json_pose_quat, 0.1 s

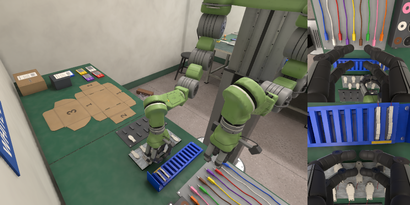R 574 -26 23, 0 17 -99, 100 -1 0, 4, tips 19 -11 131, 18 9 131, -18 9 131, -18 -9 130. L 505 173 162, 0 0 -100, 100 0 0, 18, tips 18 17 147, 18 -17 146, -18 -17 146, -18 17 146. Base. Camera 897 277 636, -55 -60 -59, -75 66 2
{"right": {"position": [0.574, -0.026, 0.023], "rotation": [0.059, -0.709, -0.700, -0.059], "gripper": 0.004, "thumb": [0.019, -0.011, 0.131], "index": [0.018, 0.009, 0.131], "middle": [-0.018, 0.009, 0.131], "ring": [-0.018, -0.009, 0.130]}, "left": {"position": [0.505, 0.173, 0.162], "rotation": [0.002, 0.708, 0.706, -0.002], "gripper": 0.018, "thumb": [0.018, 0.017, 0.147], "index": [0.018, -0.017, 0.146], "middle": [-0.018, -0.017, 0.146], "ring": [-0.018, 0.017, 0.146]}, "base": [0.000, 0.000, 0.000]}

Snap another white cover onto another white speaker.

{"right": {"position": [0.573, -0.026, 0.016], "rotation": [0.058, -0.709, -0.700, -0.059], "gripper": 0.000, "thumb": [0.019, -0.007, 0.131], "index": [0.018, 0.004, 0.131], "middle": [-0.018, 0.004, 0.131], "ring": [-0.018, -0.004, 0.130]}, "left": {"position": [0.505, 0.172, 0.162], "rotation": [0.002, 0.708, 0.706, -0.001], "index": [0.018, -0.017, 0.147], "middle": [-0.018, -0.017, 0.147], "ring": [-0.018, 0.017, 0.147]}}
